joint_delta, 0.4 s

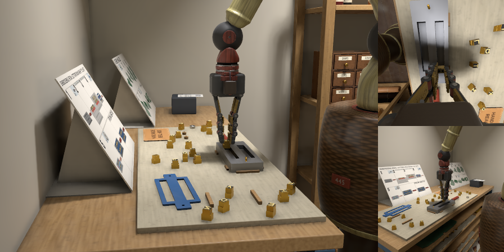R joints 28 8 36 107 0 29 -95, 432 -217 907, 0 0 -100, 92 -39 0, 14. Torso joints 240. Base. Camera 1088 714 1197, -48 -85 -22, -87 50 -1

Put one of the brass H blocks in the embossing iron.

R501507504497500492499495 B500500500
